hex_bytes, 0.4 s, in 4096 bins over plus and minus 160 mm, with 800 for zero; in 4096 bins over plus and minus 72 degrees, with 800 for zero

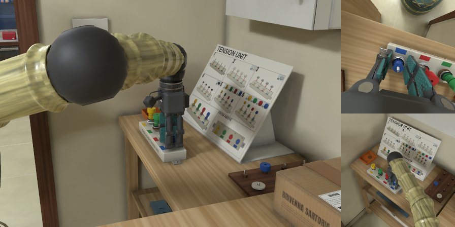R 3 428 1011, 1 100 1, -33 -1 95, 38. Camera 443, 0 33 94, 100 0 0

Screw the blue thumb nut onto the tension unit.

7F97F55FA800800800A7F
